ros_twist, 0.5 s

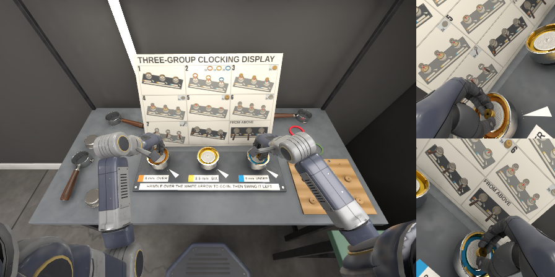R 472 -202 66, -1 0 -100, 99 15 -1, 11, tips 14 33 124, 23 60 125, 6 58 125, -10 41 57, -22 41 52. L 472 200 65, -1 0 -100, -94 35 1, 10, tips 16 -33 124, 24 -59 125, 6 -58 125, -10 -40 59, -21 -40 54. Base. Head 0 53. Camera 107 -1 659, 60 0 -80, 0 -100 0

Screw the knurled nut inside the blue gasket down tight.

right_twist: {linear: {x: 0.001, y: 0.000, z: 0.000}, angular: {x: 0.00, y: 0.00, z: -1.90}}
right_gripper: {position: 0.000}
right_thumb: {thumb_x: 0.002, thumb_y: 0.000, thumb_z: -0.001}
right_index: {index_x: 0.000, index_y: 0.000, index_z: 0.000}
right_middle: {middle_x: 0.000, middle_y: 0.000, middle_z: 0.000}
right_ring: {ring_x: -0.001, ring_y: 0.002, ring_z: -0.002}
right_little: {little_x: -0.001, little_y: 0.002, little_z: -0.002}
left_twist: {linear: {x: 0.001, y: 0.001, z: 0.000}, angular: {x: 0.00, y: -0.01, z: -1.71}}
left_gripper: {position: 0.000}
left_thumb: {thumb_x: -0.003, thumb_y: 0.000, thumb_z: 0.000}
left_index: {index_x: 0.000, index_y: 0.000, index_z: 0.000}
left_middle: {middle_x: 0.000, middle_y: 0.000, middle_z: 0.000}
left_ring: {ring_x: -0.002, ring_y: -0.003, ring_z: -0.007}
left_little: {little_x: -0.001, little_y: -0.003, little_z: -0.005}
cmd_vel: {linear: {x: 0.000, y: 0.000}, angular: {z: 0.000}}
head: {pan: 0.00, tilt: 0.00}
